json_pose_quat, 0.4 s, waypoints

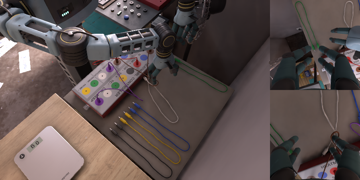R 525 88 67, 10 -2 -99, -46 -89 -3, 85, tips 19 -51 131, 19 51 131, -19 50 131, -19 -50 131. L 521 229 175, 20 -7 -98, -34 -94 0, 19, tips 19 17 131, 19 -17 131, -19 -17 131, -19 17 131. Base. Camera 745 -328 751, -34 35 -87, 77 64 -4
{"right": {"position": [0.525, 0.088, 0.067], "rotation": [0.005, -0.970, 0.236, -0.052], "gripper": 0.085, "thumb": [0.019, -0.051, 0.131], "index": [0.019, 0.051, 0.131], "middle": [-0.019, 0.050, 0.131], "ring": [-0.019, -0.050, 0.131]}, "left": {"position": [0.521, 0.229, 0.175], "rotation": [0.019, 0.979, -0.174, 0.104], "gripper": 0.019, "thumb": [0.019, 0.017, 0.131], "index": [0.019, -0.017, 0.131], "middle": [-0.019, -0.017, 0.131], "ring": [-0.019, 0.017, 0.131]}, "base": [0.000, 0.000, 0.000]}

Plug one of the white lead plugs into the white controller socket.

{"right": {"position": [0.534, 0.085, 0.038], "rotation": [-0.020, -0.973, 0.214, -0.087]}, "left": {"gripper": 0.018, "thumb": [0.019, 0.018, 0.131], "index": [0.019, -0.018, 0.131], "middle": [-0.019, -0.016, 0.131]}}
